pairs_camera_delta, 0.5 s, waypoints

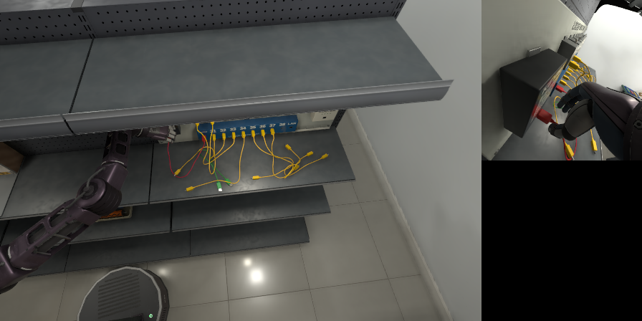R -305 -103 975, 0 24 97, 99 -11 3, 30, tips 13 18 104, 17 61 105, 3 60 105, -10 62 102, -23 63 92. Base. Camera 2001, -1 -50 -87

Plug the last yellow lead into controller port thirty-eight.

position x=-17 y=+19 z=-32 rotation rx=+10.2 ry=-7.7 rz=+7.2 grip=-17 thumb thumb_x=+1 thumb_y=+9 thumb_z=-2 index index_x=+0 index_y=-5 index_z=+0 middle middle_x=+0 middle_y=-4 middle_z=-1 ring ring_x=+0 ring_y=-3 ring_z=+0 little little_x=+0 little_y=-3 little_z=+0 | base forward=+0 left=+0 turn_left=+0.0
